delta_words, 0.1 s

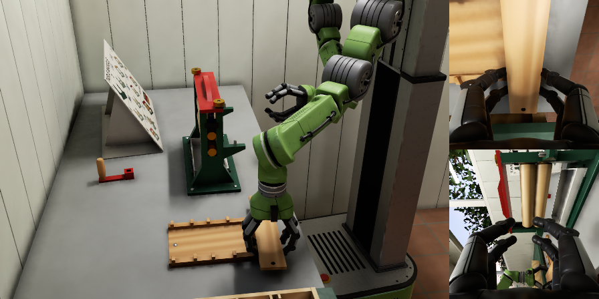R 133 585 1313, -96 0 -29, 0 100 0, 28, tips 18 -22 147, 18 22 147, -18 22 147, -18 -22 147. L 94 727 854, 0 100 0, 100 0 4, 49, tips 19 32 146, 18 -33 146, -18 -33 146, -18 32 146. Base. Camera 763, -1 49 87, 100 1 0

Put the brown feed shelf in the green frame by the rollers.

R right 0 close 1t500500500i500500499m500500500r500500500 L up 8 away 1 tipaway 0 close 15t500469489i500544482m500543482r500457481
